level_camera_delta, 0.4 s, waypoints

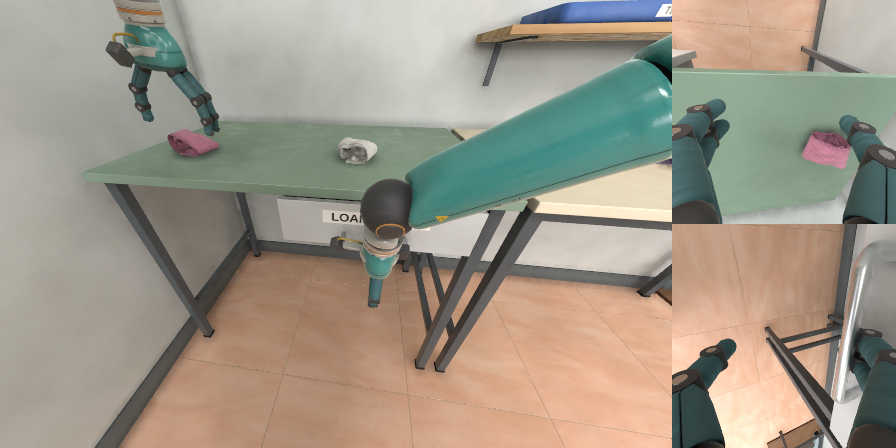R 80 361 324, 6 92 38, 14 -38 91, 106, tips 0 -59 145, 12 64 145, -12 65 145. L -317 93 490, -13 98 16, -98 -15 12, 116, tips 0 67 145, 12 -66 146, -12 -66 147. Base. Head 9 36. Camera 359, 0 58 81, 100 0 0

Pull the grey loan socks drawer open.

R487498418495500501483t500499500i500488502m500487502 L500499499500500500499t500500500i500500500m500500500 B500500500
